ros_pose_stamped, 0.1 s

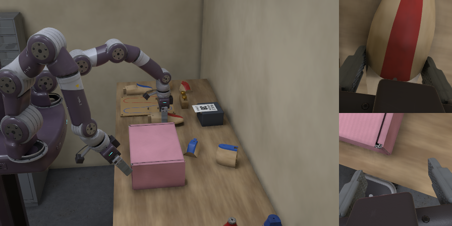R 371 -191 159, 46 24 -85, 47 -88 0, 94. L 573 347 40, 0 0 -100, 3 -100 0, 83. Base. Camera 421 -1293 949, 10 88 -47, 99 -11 0
right_pose: {position: {x: 0.3705, y: -0.1906, z: 0.1592}, orientation: {x: -0.934, y: -0.233, z: -0.263, w: 0.065}}
right_gripper: {position: 0.0940}
left_pose: {position: {x: 0.5732, y: 0.3475, z: 0.0400}, orientation: {x: -1.000, y: -0.013, z: 0.002, w: 0.001}}
left_gripper: {position: 0.0831}
base: {forward: 0.0000, left: 0.0000, turn_left: 0.000}

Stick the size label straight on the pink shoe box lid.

right_pose: {position: {x: 0.3703, y: -0.1908, z: 0.1592}, orientation: {x: -0.934, y: -0.233, z: -0.264, w: 0.066}}
left_pose: {position: {x: 0.5744, y: 0.3357, z: 0.0419}, orientation: {x: -0.997, y: -0.080, z: 0.000, w: 0.001}}
left_gripper: {position: 0.0700}
